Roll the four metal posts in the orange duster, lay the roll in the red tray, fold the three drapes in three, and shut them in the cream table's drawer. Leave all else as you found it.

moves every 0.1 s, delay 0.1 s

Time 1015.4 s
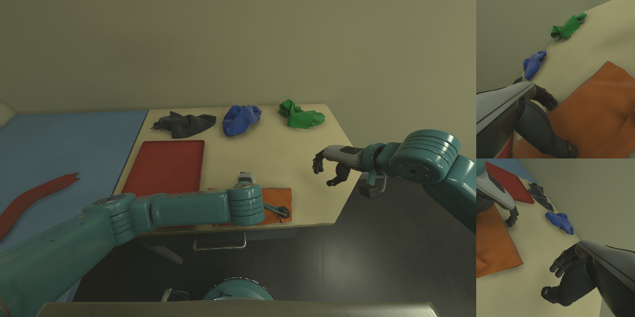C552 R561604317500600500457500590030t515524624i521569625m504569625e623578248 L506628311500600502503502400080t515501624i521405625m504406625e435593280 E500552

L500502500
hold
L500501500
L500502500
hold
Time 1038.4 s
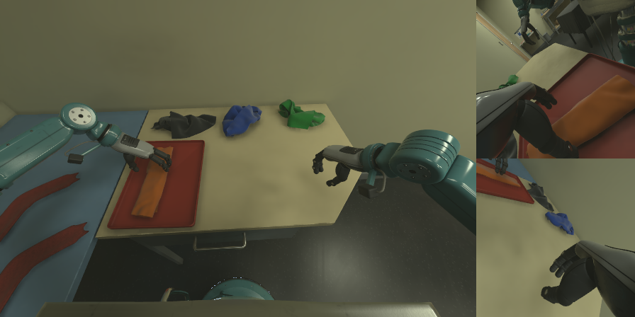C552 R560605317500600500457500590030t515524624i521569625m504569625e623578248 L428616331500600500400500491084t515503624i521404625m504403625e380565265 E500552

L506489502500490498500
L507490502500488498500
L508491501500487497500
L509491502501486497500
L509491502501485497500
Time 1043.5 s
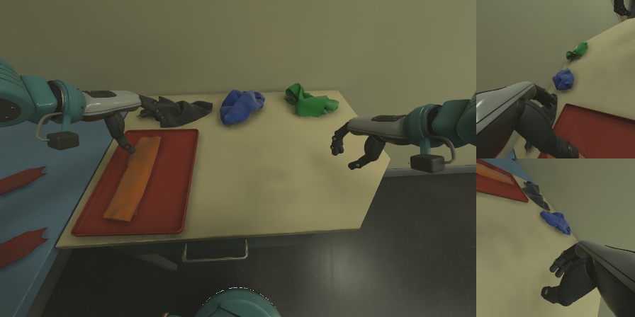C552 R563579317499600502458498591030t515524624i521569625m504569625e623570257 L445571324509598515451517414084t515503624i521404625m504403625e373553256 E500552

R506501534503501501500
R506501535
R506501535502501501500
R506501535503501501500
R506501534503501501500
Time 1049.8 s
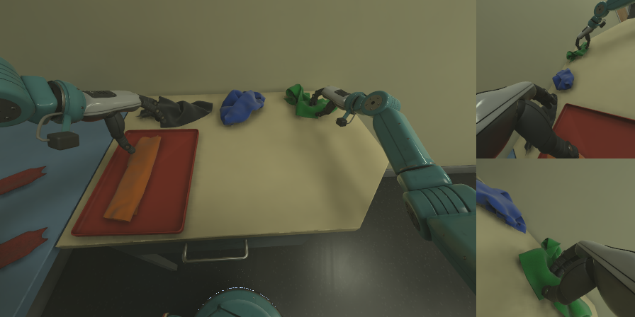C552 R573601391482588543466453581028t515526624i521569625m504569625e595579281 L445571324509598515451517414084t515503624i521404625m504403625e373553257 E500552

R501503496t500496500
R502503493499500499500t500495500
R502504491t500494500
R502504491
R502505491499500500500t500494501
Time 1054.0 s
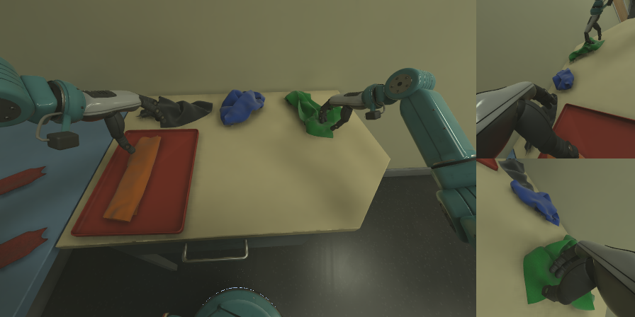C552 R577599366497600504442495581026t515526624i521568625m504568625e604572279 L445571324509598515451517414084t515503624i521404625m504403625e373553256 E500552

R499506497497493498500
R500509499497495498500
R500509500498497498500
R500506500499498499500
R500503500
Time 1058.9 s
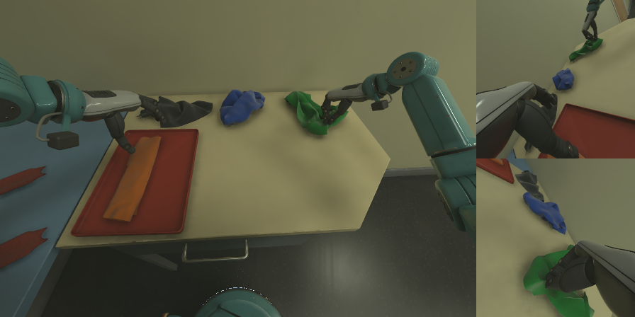C552 R572591364497600503435496576000t514539626i521549625m505549625e604569281 L445571324509598515451517414084t515503624i521404625m504403625e373553256 E500552

R492479491504500503500
R493481493503500503500
R493484494503500503500
R495489495
R497493497501500502500
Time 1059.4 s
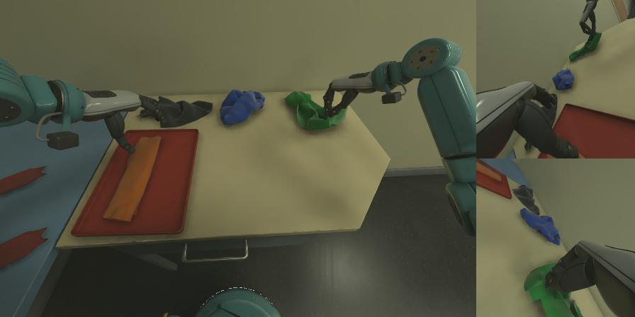C552 R568581360492599510435488575000t514539626i521548625m505549625e606569279 L445571324509598515451517414084t515503624i521404625m504403625e373553256 E500552

hold
hold
hold
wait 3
R499497499
R497493498501500500500
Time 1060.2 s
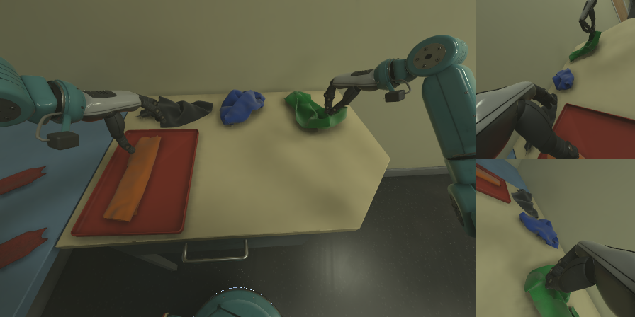C552 R568580360491599510436487575000t514539626i521548625m505549625e606569279 L445571324509598515451517414084t515503624i521404625m504403625e373553256 E500552

R496487496502500501500
R494482495502499502500
R492477494502499502500
R491474493502499502500
R490472492502499502500
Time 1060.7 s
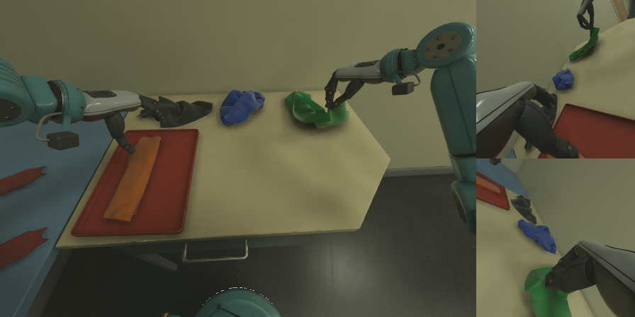C552 R564571357488598513435483574000t514539626i521548625m505549625e607567280 L445571324509598515451517414084t515503624i521404625m504403625e373553256 E500552

R490472492503499502500
R490472493503499503500
R490472493503499503500
R489472492503498503500
R488473491503498503500
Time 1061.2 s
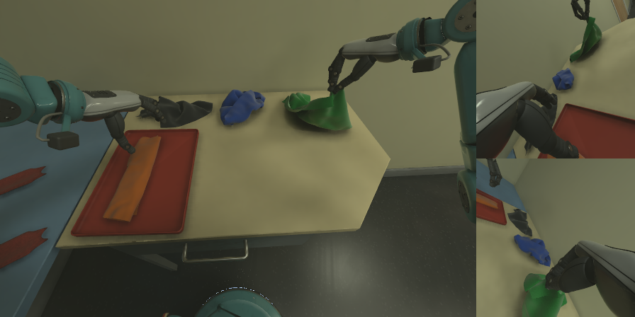C552 R559556354484597518435476572000t514539626i521548625m505549625e606563282 L445571324509598515451517414084t515503624i521404625m504403625e373553256 E500552

R488474491503498503500
R488475490504498504500
R487475490504498504500
R486475490504498504500
R486474490504497504500
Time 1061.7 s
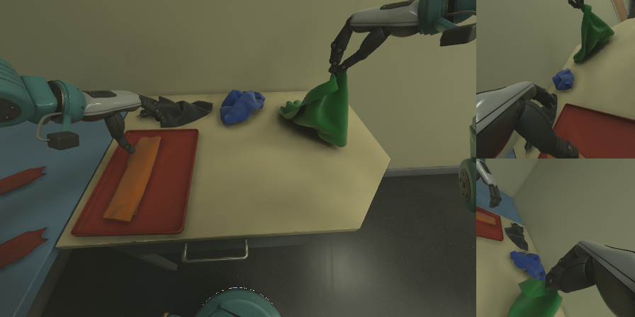C552 R552542349477594524434467567000t514539626i521548625m505549625e605559285 L445571324509598515451517414084t515503624i521404625m504403625e373553256 E500552

R486475489504497504500
R487475489504498504500
R487475490504498505500
R487475490504497505500
R486475490504497504500
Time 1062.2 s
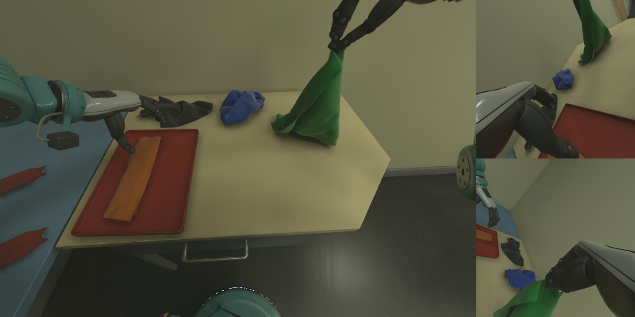C552 R544527343468590530434456561000t514539626i521548625m505549625e602555288 L445571324509598515451517414084t515503624i521404625m504403625e373553256 E500552

R486475490504498504500
R486475490504498505500
R487475490504498505500
R487476490503498504500
R488478491503498504500
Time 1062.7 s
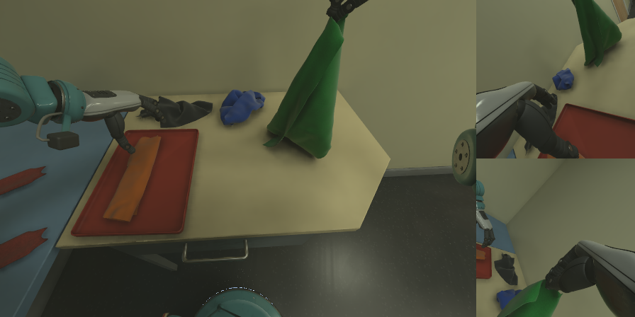C552 R536513337460585534436447555000t514539626i521548625m505548624e598549291 L445571324509598515451517414084t515503624i521404625m504403625e373553256 E500552

R490482492503498503500
R493487494502499502500
R496492497501499502500
R498496499
hold
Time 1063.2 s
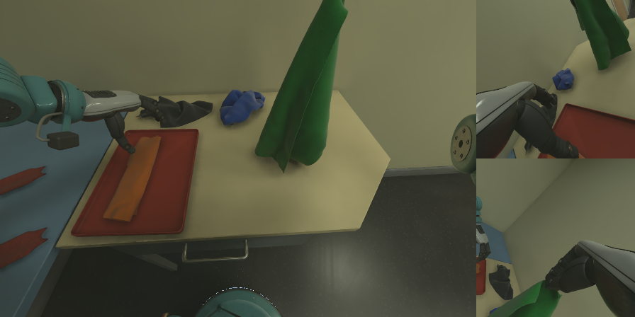C552 R533507335456582536437443552000t514539626i521548625m505548624e597547293 L445571324509598515451517414084t515503624i521404625m504403625e373553256 E500552

hold
hold
hold
hold
hold
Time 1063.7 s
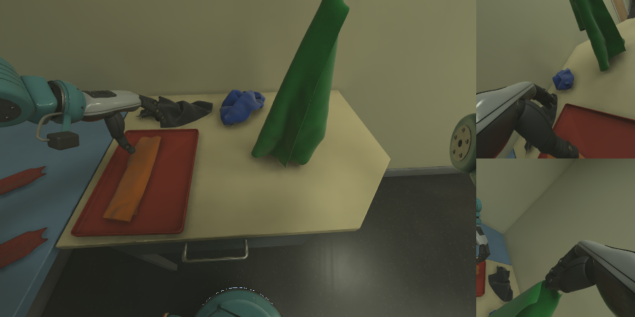C552 R533507335456582536437443552000t514539626i521548625m505548624e596547293 L445571324509598515451517414084t515503624i521404625m504403625e373553256 E500552

hold
hold
hold
hold
hold
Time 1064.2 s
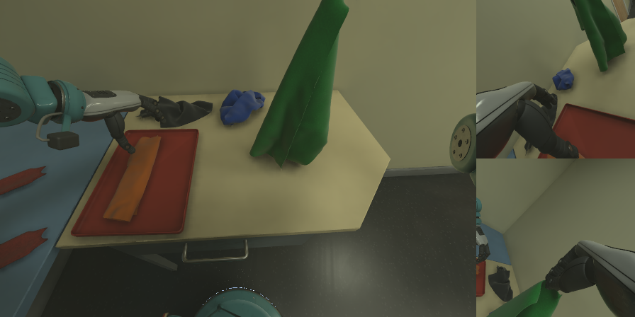C552 R533507335456582536437443552000t514539626i521548625m505548624e596547293 L445571324509598515451517414084t515503624i521404625m504403625e373553256 E500552

hold
hold
hold
hold
hold
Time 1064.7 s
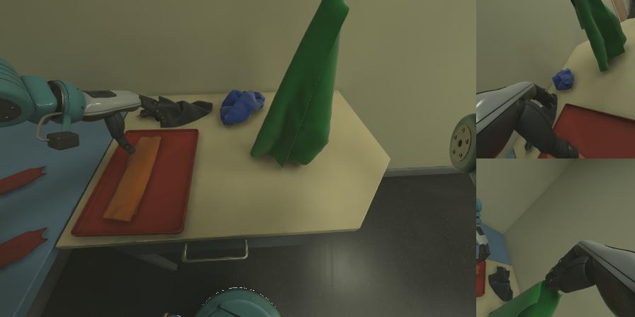C552 R533507335456582536437443552000t514539626i521548625m505548624e596547293 L445571324509598515451517414084t515503624i521404625m504403625e373553256 E500552

hold
hold
hold
hold
hold
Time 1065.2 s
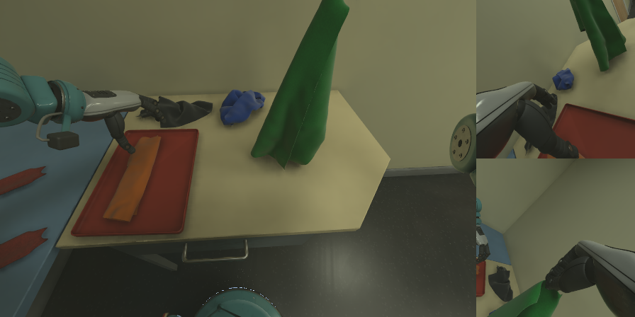C552 R533507335456582536437443552000t514539626i521548625m505548624e596547293 L445571324509598515451517414084t515503624i521404625m504403625e373553256 E500552

hold
hold
hold
hold
hold
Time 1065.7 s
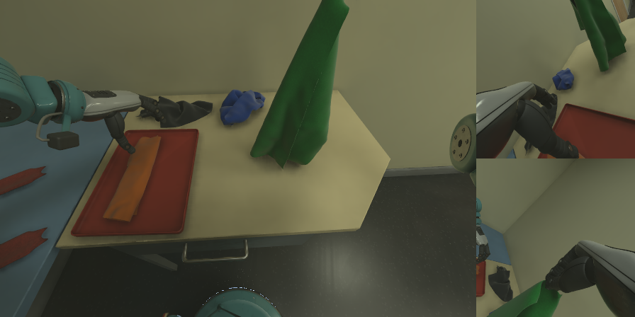C552 R533507335456582536437443552000t514539626i521548625m505548624e596547293 L445571324509598515451517414084t515503624i521404625m504403625e373553256 E500552

hold
hold
hold
hold
hold
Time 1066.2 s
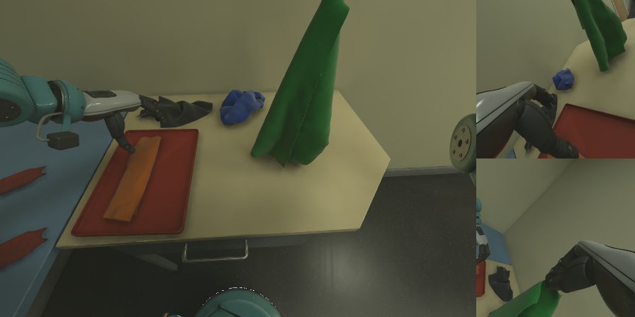C552 R533507335456582536437443552000t514539626i521548625m505548624e596547293 L445571324509598515451517414084t515503624i521404625m504403625e373553256 E500552

hold
hold
hold
hold
hold
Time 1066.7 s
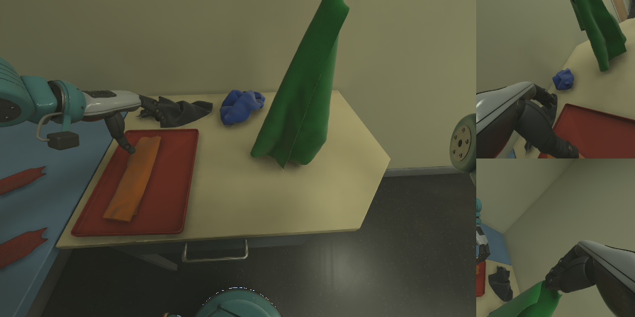C552 R533507335456582536437443552000t514539626i521548625m505548624e596547293 L445571324509598515451517414084t515503624i521404625m504403625e373553256 E500552

hold
hold
hold
hold
hold
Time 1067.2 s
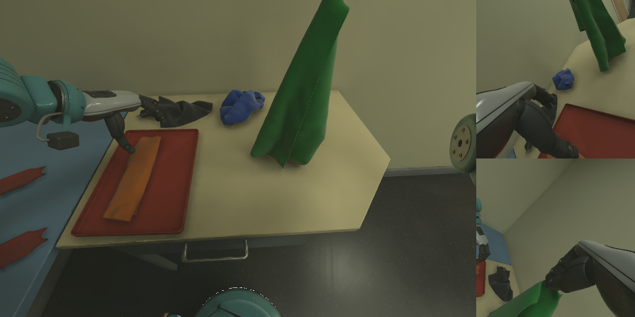C552 R533507335456582536437443552000t514539626i521548625m505548624e596547293 L445571324509598515451517414084t515503624i521404625m504403625e373553256 E500552

hold
hold
hold
hold
hold
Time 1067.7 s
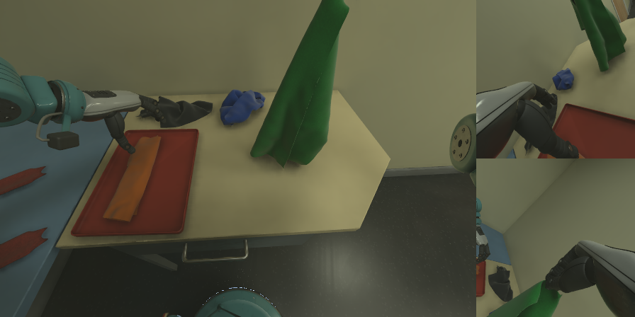C552 R533507335456582536437443552000t514539626i521548625m505548624e596547293 L445571324509598515451517414084t515503624i521404625m504403625e373553256 E500552

hold
hold
hold
hold
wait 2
R500499499 L500499500
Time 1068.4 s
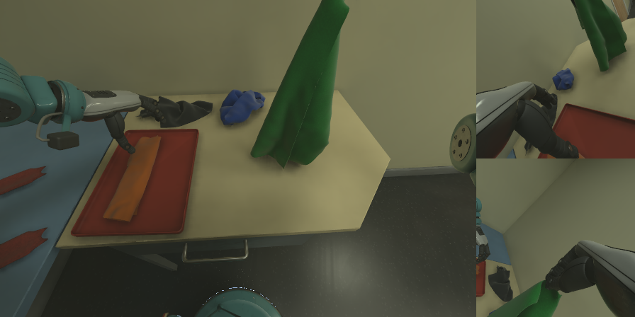C552 R533507335456582536437443552000t514539626i521548625m505548624e596547293 L445571324509598515451517414084t515503624i521404625m504403625e373553256 E500552

R500494499e502493497 L500494500e502498500
R500486498501500500500e503484494 L500486499e504493499
R500478497e502477492 L500479498501500500500e505488498
R500474498e501473492 L500474499e505485499
R500474500e500472493 L500473500e506483500
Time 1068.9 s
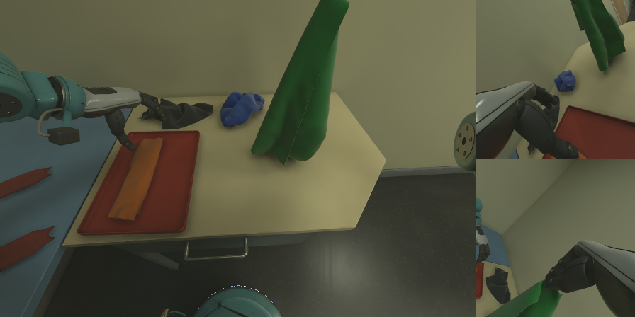C552 R533505337456582537436442551000t514539626i521548625m505548624e597543293 L445570326509598516451518415084t515503624i521404625m504403625e375554259 E500552

R500477500e499475493 L500477500e505483499
R500479500e499478493 L500480500e504483498
R500480500e499478493 L500480500e504483498
R500480501e499478493 L500480500e504482498
R500480501e499478494 L500479500e504482498
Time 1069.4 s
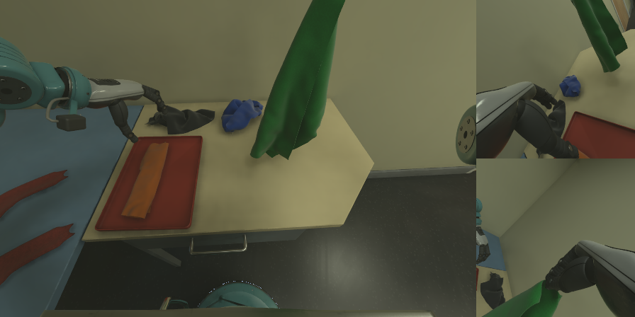C552 R533505342456582537436442552000t514539626i521548625m505548624e597543295 L445570332509598516451518415084t515503624i521404625m504403625e377558264 E500552

R500481500e499479494 L500480500e504483498
R500481500e499480494 L500481501e504483498
R500480501e498479494 L500481501e504483498
R500482502e499479494 L500482501e505484498
R500487502e500483493 L500487500e504485497
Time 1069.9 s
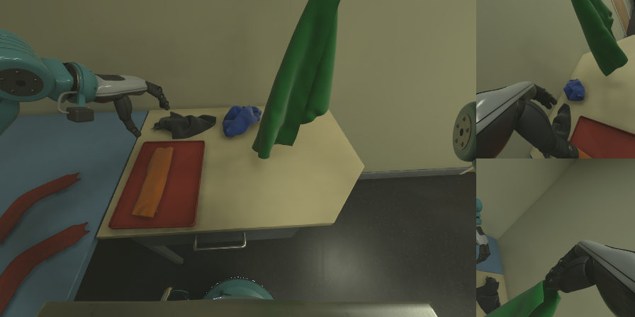C552 R533505347456582537437442552000t514539626i521548625m505548624e596542296 L445570336509598516451518415084t515503624i521404625m504403625e379559267 E500552

R500494502e500491496 L500494500499500500500e503492497
L500499501e503499500
hold
hold
hold
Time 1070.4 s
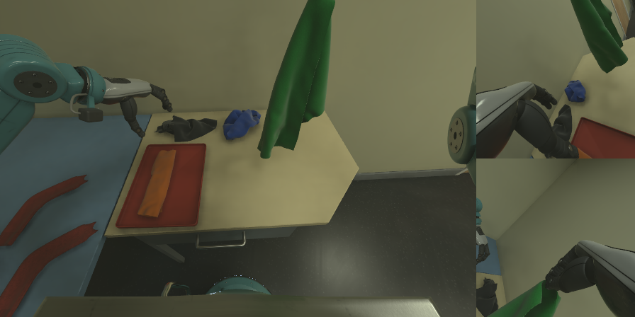C552 R532508349456582537437442552000t514539626i521548625m505548624e596545297 L445573338509599515451517414084t515503624i521404625m504403625e380562268 E500552

hold
hold
hold
hold
hold
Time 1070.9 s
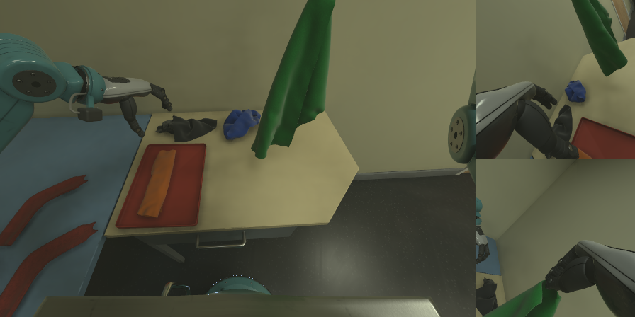C552 R532508349456582537437442552000t514539626i521548625m505548624e596545297 L445573338509599515451517414084t515503624i521404625m504403625e380562268 E500552

hold
hold
hold
hold
R500500500499500500500
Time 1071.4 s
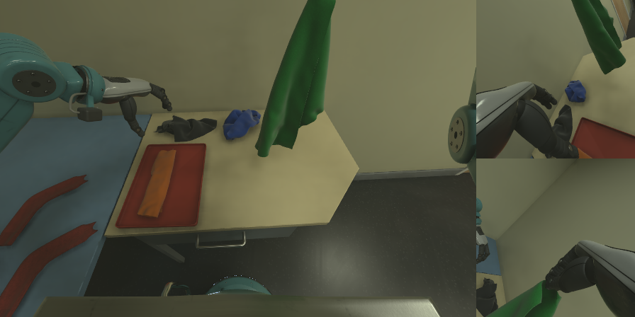C552 R532508349456582537437442552000t514539626i521548625m505548624e596545297 L445573338509599515451517414084t515503624i521404625m504403625e380562268 E500552

hold
R500500500500500500500
hold
hold
hold
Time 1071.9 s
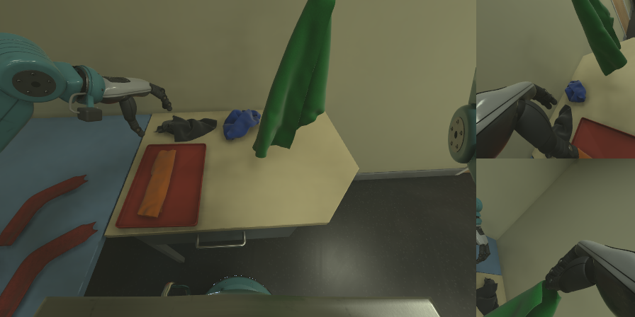C552 R532508349456582536436443552000t514539626i521548625m505548624e596545297 L445573338509598515451517414084t515503624i521404625m504403625e380562268 E500552

hold
hold
hold
hold
hold
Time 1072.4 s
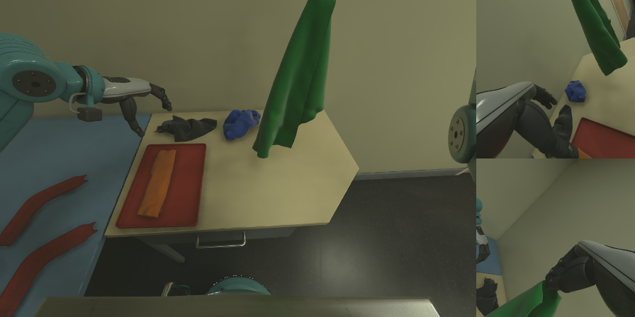C552 R532508349456582536437443552000t514539626i521548625m505548624e596545297 L445573338509598515451517414084t515503624i521404625m504403625e380562268 E500552

hold
hold
hold
hold
hold
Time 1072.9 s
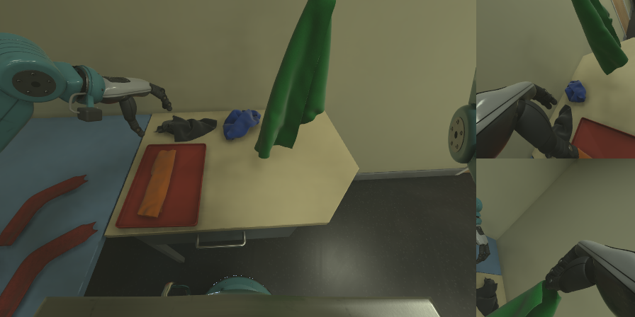C552 R533508349456582536437443552000t514539626i521548625m505548624e596545297 L445573338509598515451517414084t515503624i521404625m504403625e380562268 E500552

hold
hold
hold
hold
hold
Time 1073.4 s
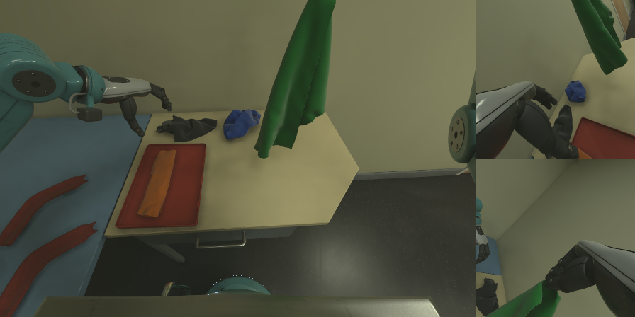C552 R533508349456582536437443552000t514539626i521548625m505548624e596545297 L445573338509598515451517414084t515503624i521404625m504403625e380562268 E500552

hold
hold
hold
hold
hold
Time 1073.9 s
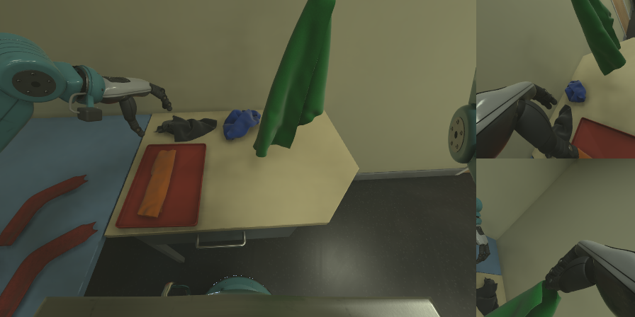C552 R532508349456582536437443552000t514539626i521548625m505548624e596545297 L445573338509598515451517414084t515503624i521404625m504403625e380562268 E500552

hold
hold
hold
hold
hold
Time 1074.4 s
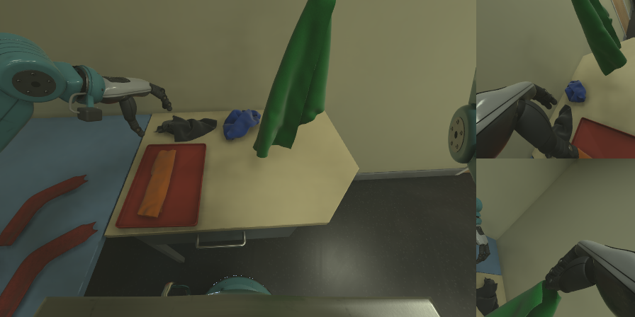C552 R532508349456582536436443552000t514539626i521548625m505548624e596545297 L445573338509598515451517414084t515503624i521404625m504403625e380562268 E500552

hold
hold
hold
hold
hold
hold
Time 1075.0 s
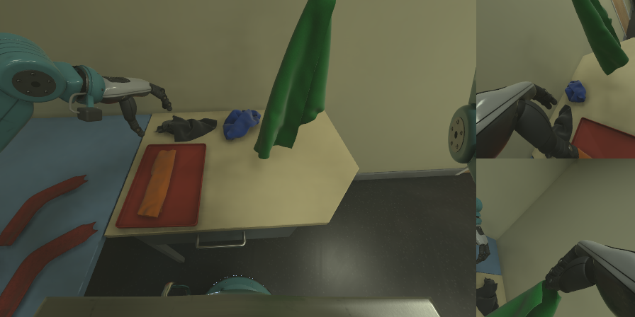C552 R532508349456582536436443552000t514539626i521548625m505548624e596545297 L445573338509598515451517414084t515503624i521404625m504403625e380562268 E500552

hold
hold
hold
hold
hold
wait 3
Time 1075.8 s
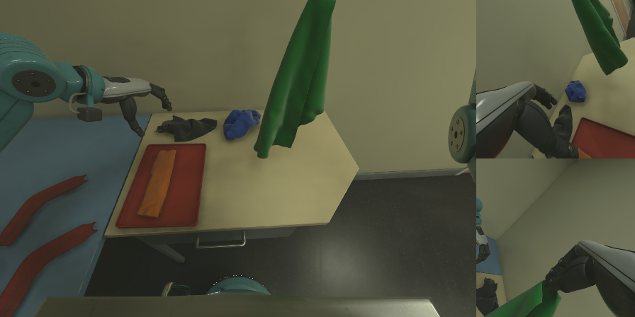C552 R532508349456582536437443552000t514539626i521548625m505548624e596545297 L445573338509598515451517414084t515503624i521404625m504403625e380562268 E500552

hold
hold
hold
hold
hold
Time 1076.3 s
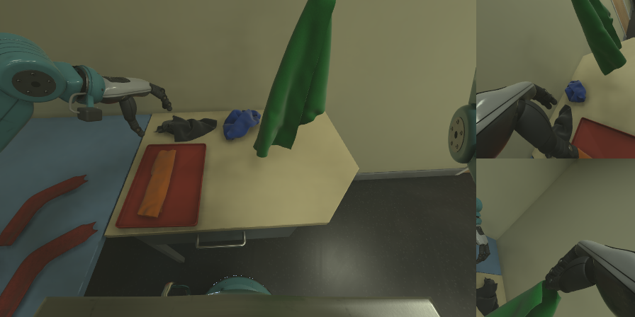C552 R532508349456582536436443552000t514539626i521548625m505548624e596545297 L445573338509598515451517414084t515503624i521404625m504403625e380562268 E500552

hold
hold
hold
hold
hold
R500499500500501500500 L501500500500499500500t500497500i500503500m500503500
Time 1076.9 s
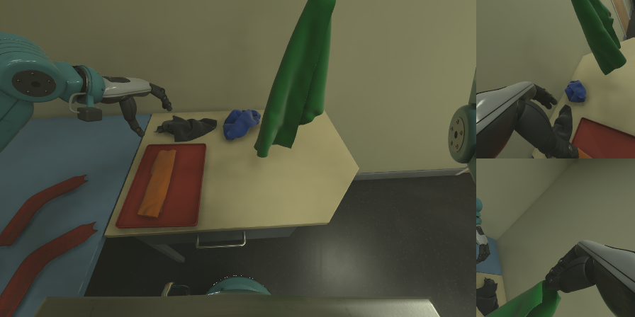C552 R532508349456582536436443552000t514539626i521548625m505548624e596545297 L445573338509598515451517414084t515503624i521404625m504403625e380562268 E500552

R500499501500503500500 L503501500499497499500t500491500i500509500m500509500
R500499502500505500500 L505502500497495497500t500487500i500513500m500513500
R500498503500507500500 L507502500497494495500t500487500i500513500m500513500
R500497503499509499500 L508503501496492493500t500497500i500503500m500501500
R499497504499511499500 L510504500495491492500t501487500i500508500m500504500
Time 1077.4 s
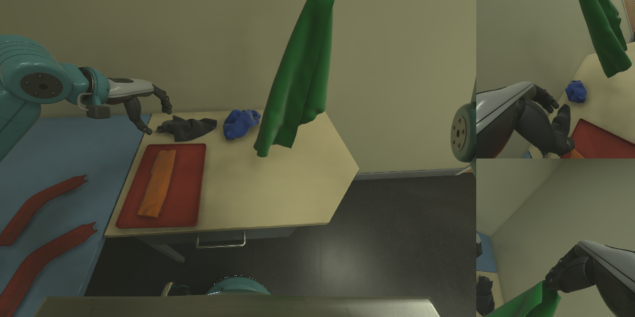C552 R533507350460583540442444559000t514539626i521548625m505548624e596543297 L448574338514598511461516409057t515489624i521418625m504417625e382564270 E500552

R499497505500511499500 L510504501496490492500t500497500i500503500m500504500
R499497505500511500500 L511504500496490492500t501492500i500506500m500504500
R500497504499511500500 L511504500496490492500t501481497i500513498m500509499
R499496504499511500500 L511505500497490491500t500502500i500499500m500501500
R499497505500512499500 L511505500497490491500
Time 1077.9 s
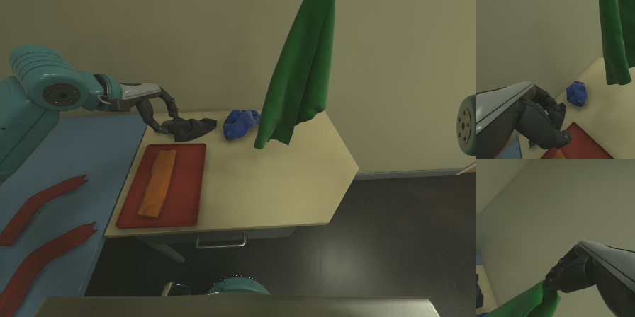C552 R533506353470583546455445570000t514539626i521548625m505548624e595539298 L455576338528596508481514403033t516474623i521429624m504423624e385568271 E500552

R499497505500512499500 L510504500497490491500
R499497505499511500500 L511504500498490491500
R499497504499511500500 L511504499499490491500
R499497504500511499500 L511504499499490491500
R499497505500511499500 L511504499499490491500
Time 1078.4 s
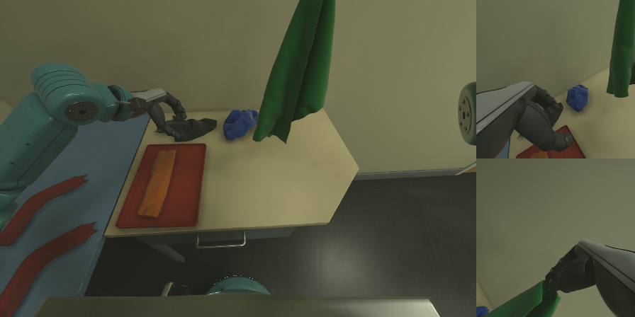C552 R532504356481584551470446579000t514539626i521548625m505548624e591534299 L461578338542590511502512401050t515486624i521421625m504421625e389573271 E500552

R500497505499512500500 L511505499499490491500
R500497505499512500500 L511505499499490491500
R499497505500511500500 L511505499500490491500
R499497505500511500500 L513505498501490491500
R500497504499511500500 L514505498501490491500
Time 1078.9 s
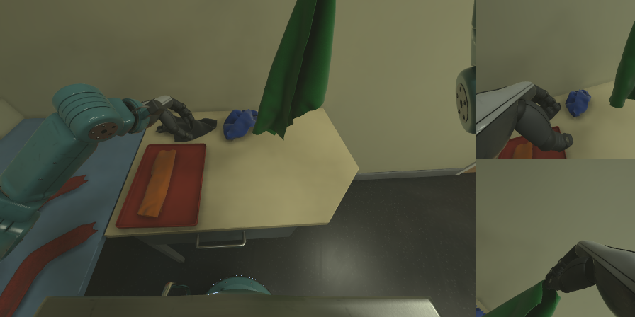C552 R533503359492585553487447584000t514539626i521548625m505548624e586530301 L467580338553582520522510403050t515486624i521421625m504420625e394581270 E500552

R500497504499511499500 L516505497501490491500
R500497504500511499500 L517505497501489491500
R500498504500511500500 L517505496502489492500
R500497503500511500500 L518505496502490492500
R501497504499511500500 L518505496502490492500e520516498
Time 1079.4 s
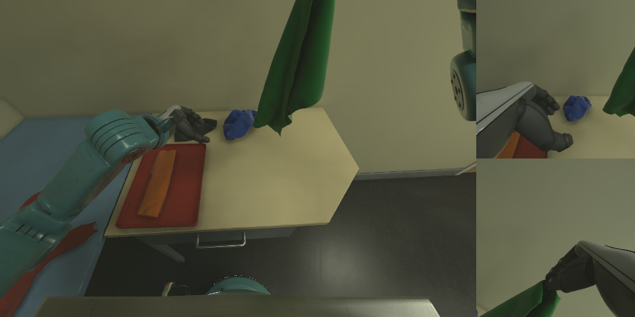C552 R533501361504585552506448585000t514539626i521548625m505548624e581525302 L478582337561571535543507410050t515486624i521421625m504420625e404591270 E500552

R501497504499511500500 L518505496503490492500e521516497
R500498504500511500500 L518505496503489492500e524517495
R500497504500511500500 L518505496503489492500e526517494
R501497504500512500500 L518505496504489492500e526516493
R500498504500511500500 L518505496504489492500
